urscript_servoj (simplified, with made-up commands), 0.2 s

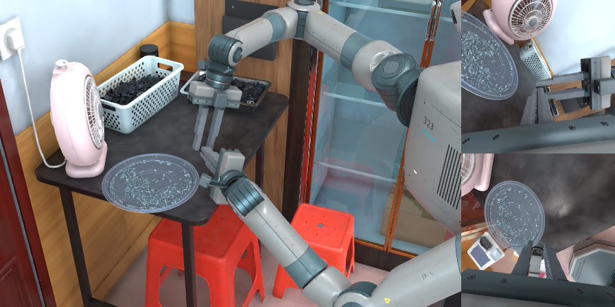R joints 55 90 -50 123 89 -74 124, 484 -477 108, 30 14 -94, -95 3 -30, 27. L joints 41 -15 -59 82 65 -37 41, 486 -447 104, 2 -99 -14, -30 -14 94, 3. Torso joints 564. Camera 905 760 993, -31 -76 -57, -93 37 0
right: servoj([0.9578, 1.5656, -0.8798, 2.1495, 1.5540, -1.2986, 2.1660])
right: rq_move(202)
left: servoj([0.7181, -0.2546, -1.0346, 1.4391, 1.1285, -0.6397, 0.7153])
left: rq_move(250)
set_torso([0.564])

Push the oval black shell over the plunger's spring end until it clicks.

right: servoj([0.9564, 1.5685, -0.8807, 2.1442, 1.5555, -1.2965, 2.1583])
right: rq_move(255)
left: rq_move(255)
